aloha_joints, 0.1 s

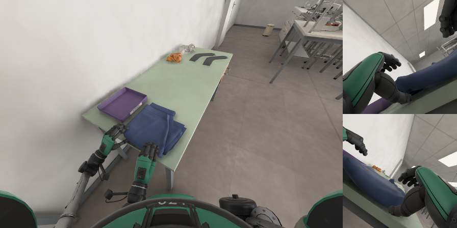R joints 16 -1 -91 79 -76 -99 101, 324 108 860, 80 -14 -58, 57 -12 82, 68, tips 15 5 125, 21 88 126, 4 89 126, -12 89 121, -28 90 109. L joints -10 12 14 75 140 -68 -126, 428 243 855, 76 -58 -31, -25 19 -95, 76, tips 15 -1 124, 21 -93 126, 4 -93 125, -13 -93 121, -28 -94 107. Torso joints 334. Base. Head 0 46. Camera 100 0 1389, 66 0 -75, 0 -100 0
[-0.171, 0.217, 0.239, 1.311, 2.437, -1.193, -2.199, 0.79, 0.015, -0.001, 0.124, 0.021, -0.093, 0.126, 0.004, -0.093, 0.125, -0.013, -0.093, 0.121, -0.028, -0.094, 0.107, 0.281, -0.023, -1.587, 1.372, -1.332, -1.733, 1.757, 0.71, 0.015, 0.005, 0.125, 0.021, 0.088, 0.126, 0.004, 0.089, 0.126, -0.012, 0.089, 0.121, -0.028, 0.090, 0.109, 0.334, 0.000, 0.000, 0.000, -0.001, 0.799]

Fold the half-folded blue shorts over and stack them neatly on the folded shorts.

[-0.156, 0.213, 0.234, 1.301, 2.431, -1.187, -2.200, 0.79, 0.015, -0.001, 0.124, 0.021, -0.092, 0.125, 0.004, -0.092, 0.125, -0.012, -0.093, 0.121, -0.028, -0.094, 0.107, 0.281, -0.023, -1.587, 1.372, -1.332, -1.733, 1.757, 0.71, 0.015, 0.005, 0.125, 0.021, 0.088, 0.126, 0.004, 0.089, 0.125, -0.012, 0.089, 0.121, -0.028, 0.090, 0.109, 0.334, 0.000, 0.000, 0.000, 0.000, 0.799]
